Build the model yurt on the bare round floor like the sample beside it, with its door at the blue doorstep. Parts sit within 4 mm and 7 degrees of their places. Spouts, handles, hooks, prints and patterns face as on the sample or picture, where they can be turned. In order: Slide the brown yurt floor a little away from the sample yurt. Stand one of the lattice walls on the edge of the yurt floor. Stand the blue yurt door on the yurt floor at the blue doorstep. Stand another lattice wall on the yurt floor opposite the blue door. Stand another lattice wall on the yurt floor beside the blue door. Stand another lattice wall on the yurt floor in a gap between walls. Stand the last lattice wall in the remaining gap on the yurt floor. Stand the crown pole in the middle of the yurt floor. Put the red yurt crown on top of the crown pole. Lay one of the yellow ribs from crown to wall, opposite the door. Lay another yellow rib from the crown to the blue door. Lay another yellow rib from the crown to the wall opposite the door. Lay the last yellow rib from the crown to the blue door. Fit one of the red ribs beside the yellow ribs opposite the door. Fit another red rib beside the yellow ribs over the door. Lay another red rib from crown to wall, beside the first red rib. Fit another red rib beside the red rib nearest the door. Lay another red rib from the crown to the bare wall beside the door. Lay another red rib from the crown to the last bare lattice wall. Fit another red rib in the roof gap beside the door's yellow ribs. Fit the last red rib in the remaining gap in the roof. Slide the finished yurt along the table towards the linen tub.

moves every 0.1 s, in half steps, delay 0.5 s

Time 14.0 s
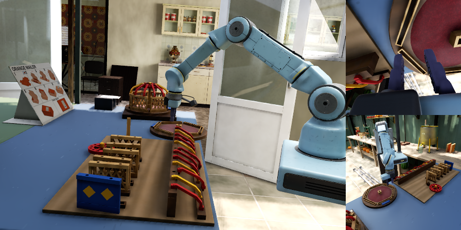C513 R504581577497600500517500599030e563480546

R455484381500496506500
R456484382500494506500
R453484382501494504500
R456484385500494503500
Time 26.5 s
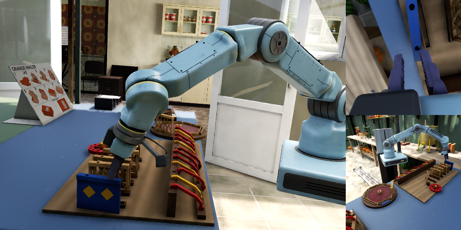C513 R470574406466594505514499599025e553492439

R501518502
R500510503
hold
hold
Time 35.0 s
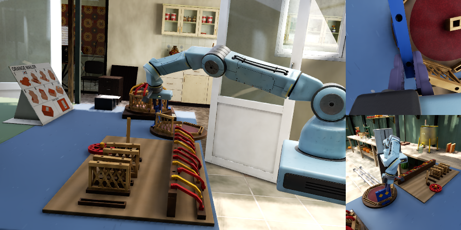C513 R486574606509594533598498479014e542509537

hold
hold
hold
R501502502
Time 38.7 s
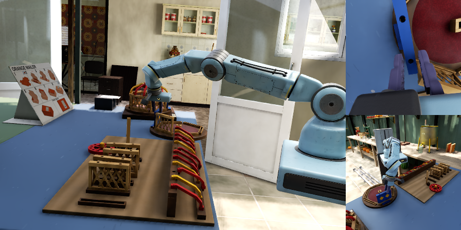C513 R484576607509594533598498479022e542512538

R481490374491538505500
R480490377490538506500
R479490375491538508503
R479488378492538507500
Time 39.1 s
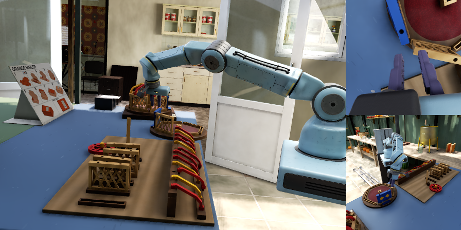C513 R482568593511595528594499466022e540504529

R481488374492538507500
R480490377494538508500
R479490375494538508500
R477488376494538508500
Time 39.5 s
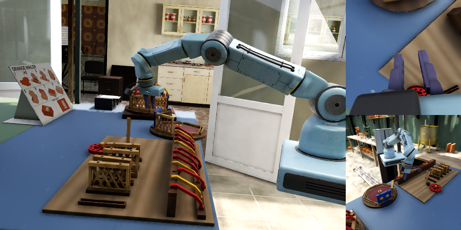C513 R478565566515597518580499440022e538497513

R479488378494538508500
R479490378497538508500
R477490376498538510500
R477496379498538510500
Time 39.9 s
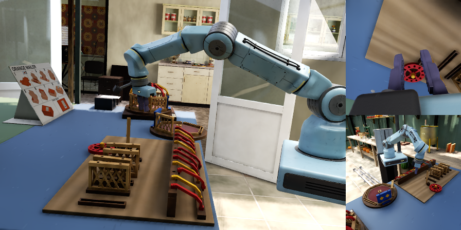C513 R474563539513599509560500420025e537491498

R480506388498536510500
R483528404498530507500
R488544428500522506500
R491550460500512503500
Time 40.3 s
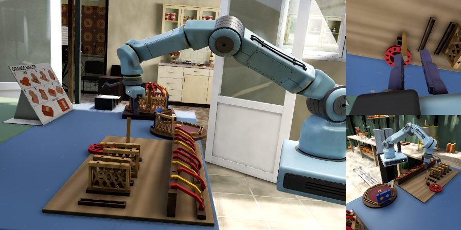C513 R469560512509600503534500406025e539489483

R496544483500506503500
R499532496
R502516499
R500506500
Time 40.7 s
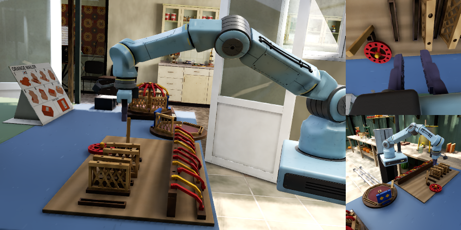C513 R464562488502600501509500400025e540491468

hold
hold
hold
R508506493500498500500
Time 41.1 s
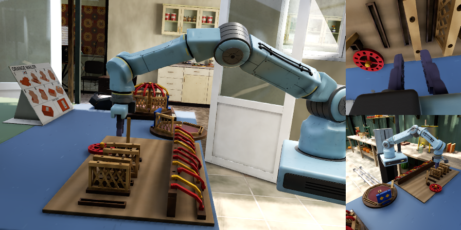C513 R463572482500600501502501400025e539496464

R515514487500496500500
R517522483500494500500
R514528485
R509530492
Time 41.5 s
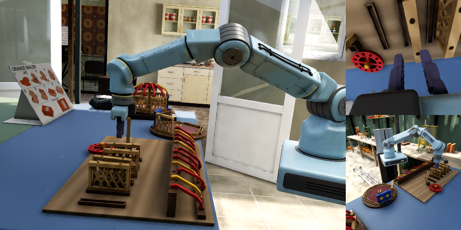C513 R463572482500600500502500400025e539496464

R503528495
R500520497
R499510498
hold
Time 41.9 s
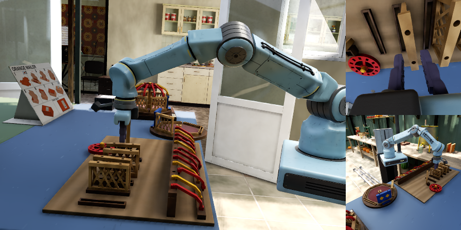C513 R466576480500600500505500400025e540495462

hold
R500500500500498500475
hold
R500500500500500500500
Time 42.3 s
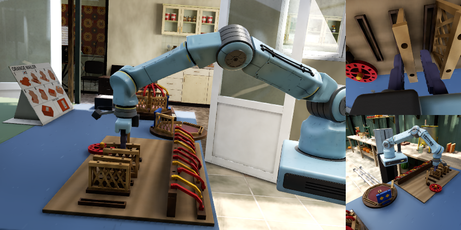C513 R467581479500600500505500400025e540498460

hold
hold
hold
hold
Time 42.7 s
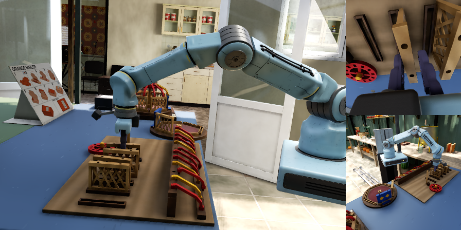C513 R467581478500600500506500400016e540498460

hold
R500482500
R501462502
R505438509500498500500
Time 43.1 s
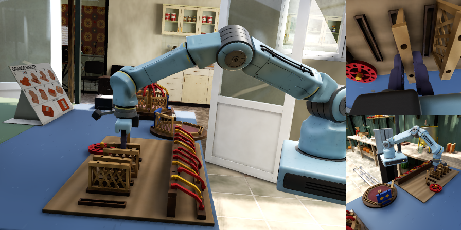C513 R467581478500600500506500400014e540498460

R511424519500494500500
R528420547500486500500
R546432577500478500500
R557454599499472498500
R563478607499468498500
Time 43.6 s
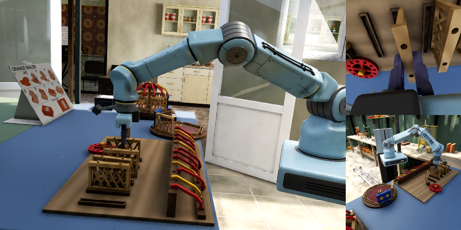C513 R467576479500600500506500400014e541495460

R563492607500466500500
R566496610502466499500
R563496609502468499500
R563498609500468500500
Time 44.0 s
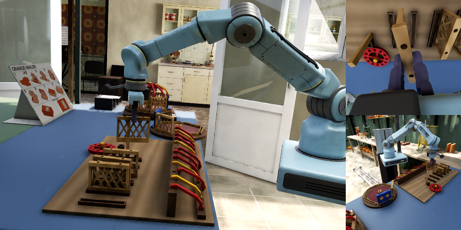C513 R474560491500600500519500402014e546482465

R565496608500468500500
R566496610500466500500
R562496608500466500500
R565498611500466500500
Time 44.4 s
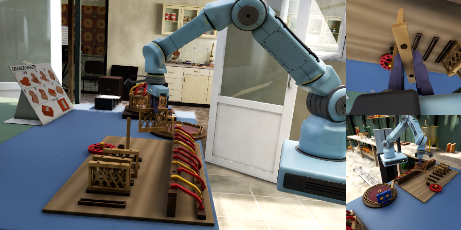C513 R490558518500600500546500411014e553468482

R566496610502468499500
R563496607502468499500
R565496611500466500500
R566496612500466500500
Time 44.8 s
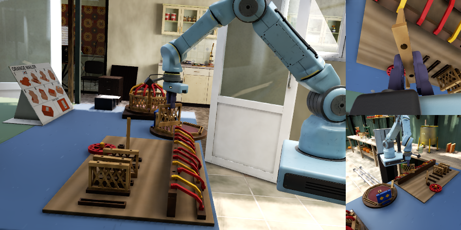C513 R502557538500600500564500423014e557463494

R565496608500468500500
R563500607500468500500
R562514605502468499500
R558528598502470499500
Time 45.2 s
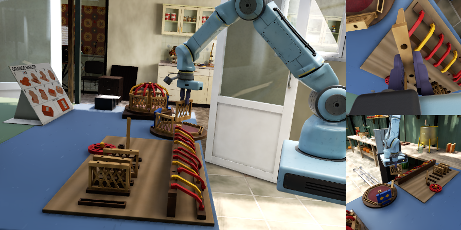C513 R516556562500600500581500442014e562460510

R544548575500476500500
R528562550500486500500
R514562525500492500500
R508552512
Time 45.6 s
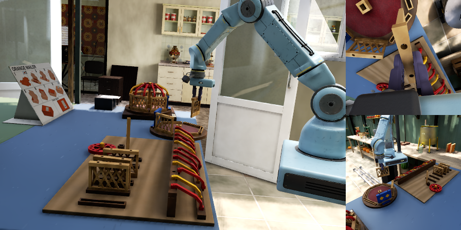C513 R531556586500600499593499464014e568460527

R503532503
R500516500
hold
hold
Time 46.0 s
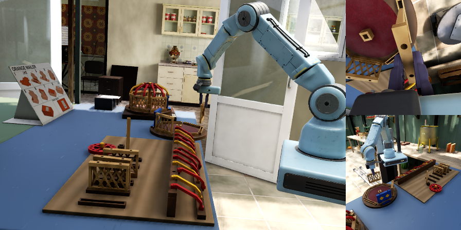C513 R539567600501600499598499478014e571467541

R500500500
hold
hold
R497504500500498500500
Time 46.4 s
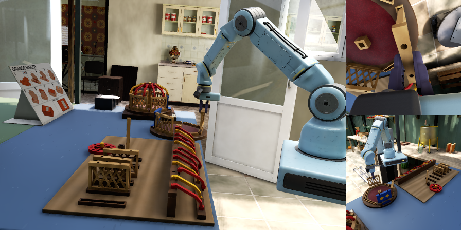C513 R540574601501600499598499479014e569471544

R496508498
R496512498500498500500
R497512497
R499512498
R500510500
R501510502
R500512500
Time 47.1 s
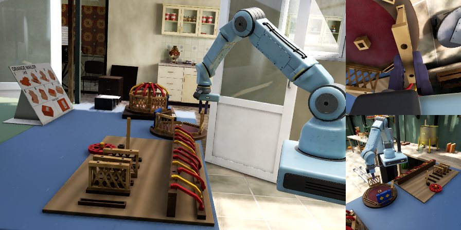C513 R539575601501600499598499480014e569472545

R500512500
R500510500
R500506500
hold
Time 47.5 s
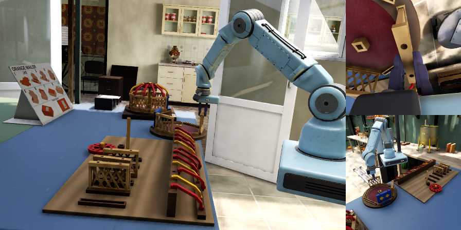C513 R539577601501600499598499481014e568473545

R500502500
hold
R500502500500500500510
R500502500500500500508
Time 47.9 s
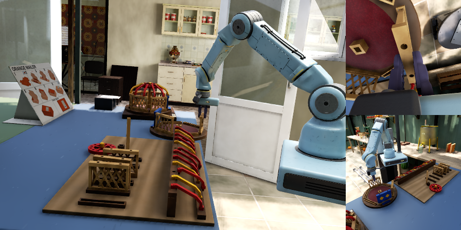C513 R539579601501600499598499480014e567474546

hold
hold
hold
hold
R497492500
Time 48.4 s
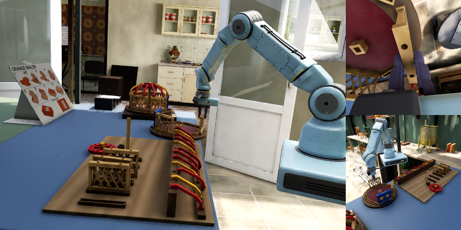C513 R539580601501600499598499481020e567474546

R496482501
R497466500
R498454494500498500500
R488458468503490500500
R476472439504482499500
R464486410506474500500
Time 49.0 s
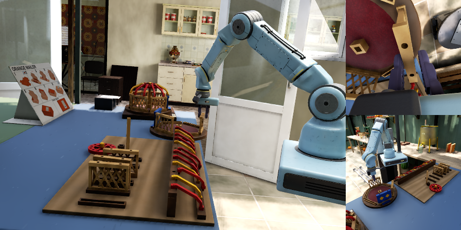C513 R539579601501600499598499480022e567474546

R461494394506468500500
R458498385507466499500
R456500385507468499500
R456502385506468500500
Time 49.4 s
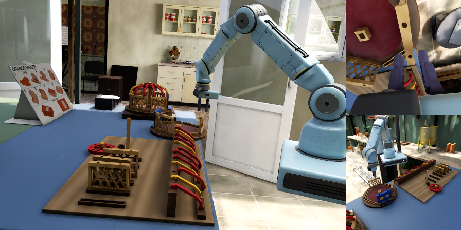C513 R537570596501600501599499486022e569469541

R456500385507466502500
R458500388507466502500
R456500385506466500500
R456502385504468502500
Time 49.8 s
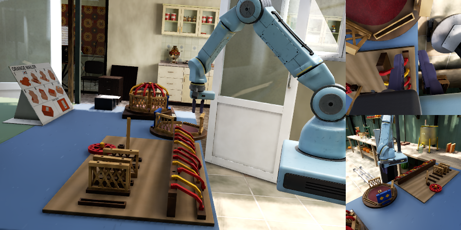C513 R528569573500600506600499509022e567462527

R454500383505466503500
R456500385507466505500
R457500386505468503500
R457500386505468503500
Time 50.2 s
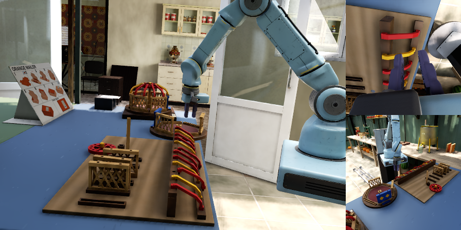C513 R519569548497599510594499534022e565458512

R454500383504466505500
R456500385504466505500
R456500385505466506500
R456502382505466506500
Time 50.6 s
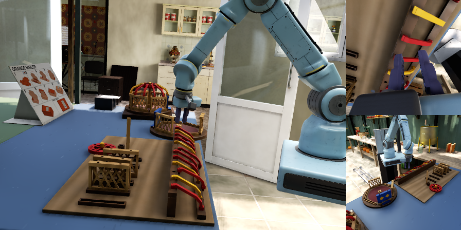C513 R509569523492599513583499556022e563457497

R454500383502468506500
R454500383502466506500
R456500382502466506500
R457500384502468506500
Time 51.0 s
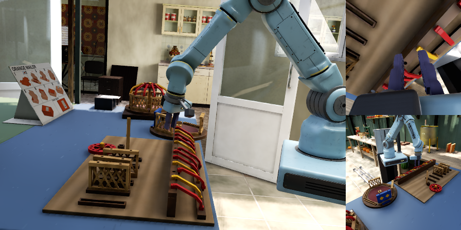C513 R499569498485598514566499575022e562458483

R454500383501466507500
R456500385501466507500
R458500388501468507500
R464504404501474507500
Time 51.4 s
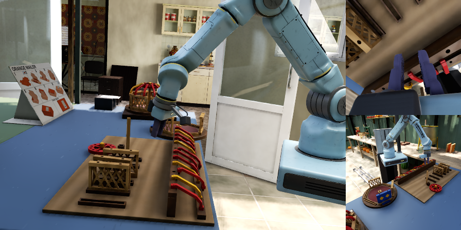C513 R489569472478597512545499590022e560462471

R469508418500478506500
R476512439501482504500
R482516455500486503500
R492514478
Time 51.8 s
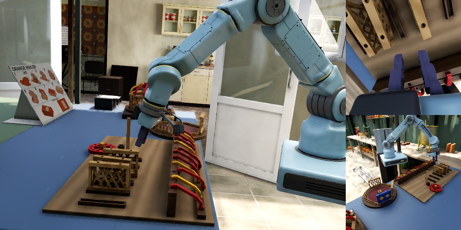C513 R480569447471595507521500598022e558469461

R498510494
hold
hold
hold
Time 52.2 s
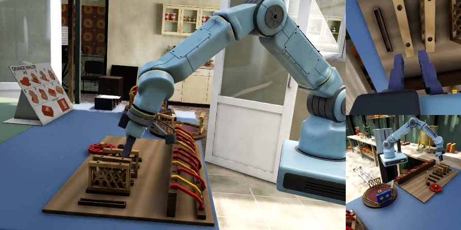C513 R474572431467594502505499600022e555476453

R494504508
R486510515
R485520519
R489526515
R494528508
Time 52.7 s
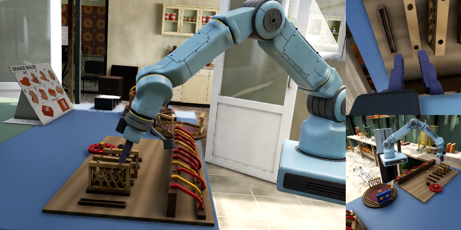C513 R473573429467594501503500600022e554479452

R498524504
R500518503
R500510503
hold
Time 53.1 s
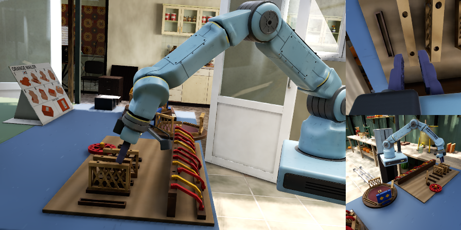C513 R471575431467594501504500600022e552481454

hold
R500500500500500500478
hold
hold
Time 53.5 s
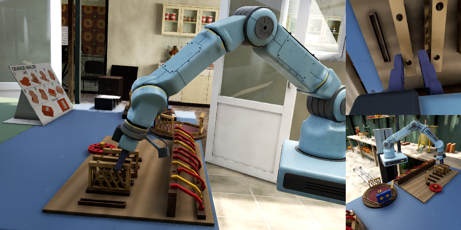C513 R470581433467594501503500600022e550484454

hold
hold
hold
hold
